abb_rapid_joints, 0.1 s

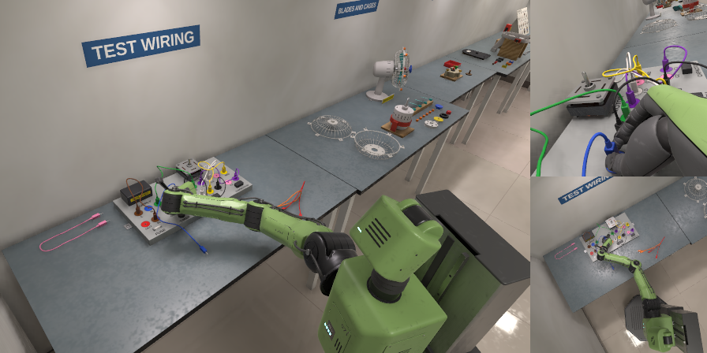R joints 17 63 70 -96 147, 373 -766 52, 30 -69 -66, -91 -41 1, 0, tips 16 37 123, 17 57 125, 7 45 62, -10 44 55. Torso joints 486. Base. Camera 464 313 957, -31 -73 -61, -94 32 9
MoveAbsJ [16.9,62.6,69.9,-96.5,147.4], vmax, fine, tool0;
g_MoveTo 0.0;
Set_thumb [16.3,36.6,123.4];
Set_index [17.0,57.1,125.1];
Set_middle [6.8,44.7,62.3];
Set_ring [-10.1,43.6,55.4];
Set_torso [486.4];
Set_base [0.0,0.0,0.0];

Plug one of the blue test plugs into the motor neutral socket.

MoveAbsJ [16.5,62.0,68.9,-95.0,147.4], vmax, fine, tool0;
Set_thumb [18.6,60.6,112.7];
Set_index [20.6,31.9,113.0];
Set_middle [6.8,44.6,63.0];
